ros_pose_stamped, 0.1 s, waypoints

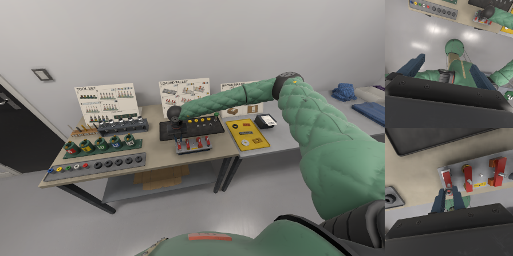R 664 -17 114, 0 0 -100, 1 -100 0, 19. L 419 265 870, 0 -1 -100, 0 -100 1, 110. Base. Head -10 45. Camera 142 -10 741, 69 -12 -71, -17 -98 0
right_pose: {position: {x: 0.6643, y: -0.0169, z: 0.1135}, orientation: {x: 1.000, y: 0.005, z: 0.001, w: 0.001}}
right_gripper: {position: 0.0187}
left_pose: {position: {x: 0.4186, y: 0.2645, z: 0.8698}, orientation: {x: 1.000, y: 0.000, z: 0.001, w: 0.003}}
left_gripper: {position: 0.1100}
base: {forward: 0.0000, left: 0.0000, turn_left: 0.000}
head: {pan: -0.175, tilt: 0.784}

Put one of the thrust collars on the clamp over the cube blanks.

right_pose: {position: {x: 0.6648, y: -0.0174, z: 0.1075}, orientation: {x: 1.000, y: 0.005, z: 0.001, w: -0.003}}
right_gripper: {position: 0.0000}
left_pose: {position: {x: 0.4198, y: 0.2635, z: 0.8697}, orientation: {x: 1.000, y: 0.000, z: -0.001, w: 0.000}}
base: {forward: 0.0001, left: 0.0001, turn_left: 0.001}
head: {pan: -0.178, tilt: 0.781}
